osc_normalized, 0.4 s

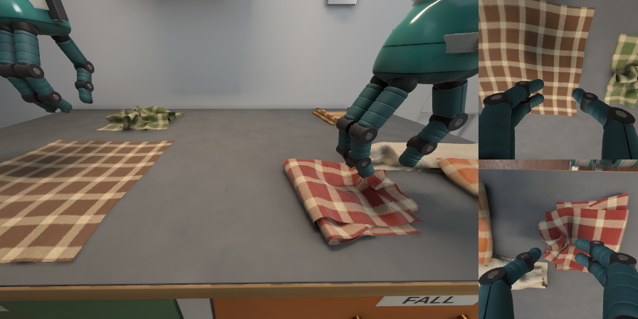R 372 -180 233, 2 -5 -100, -10 99 -6, 48, tips 0 -33 145, 12 32 147, -12 32 147. L 485 279 283, 0 1 -100, 100 1 0, 40, tips 0 29 145, 12 -28 147, -12 -28 147. Base. Head 0 30. Camera 189 0 336, 87 0 -50, 0 -100 0

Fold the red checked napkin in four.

[-0.021, 0.104, 0.272, 0.066, 0.011, 0.000, 0.23, 0.000, 0.000, 0.000, 0.000, 0.000, 0.000, 0.000, 0.000, 0.000, 0.000, 0.000, 0.000, 0.000, 0.000, 0.000, 0.36, 0.000, 0.000, 0.000, 0.000, 0.000, 0.000, 0.000, 0.000, 0.000, 0.000, 0.000, 0.000, 0.000, 0.000]
